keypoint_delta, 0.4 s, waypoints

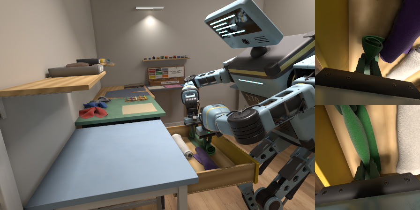R 212 480 1058, 11 99 -6, -98 10 -19, 13. L 250 481 928, 5 96 28, -98 10 -19, 14. Base. Camera 1162, -1 25 97, 100 5 0

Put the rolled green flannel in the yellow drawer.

R488512496529490509540498510 L488512497539498509529490507 B500500500
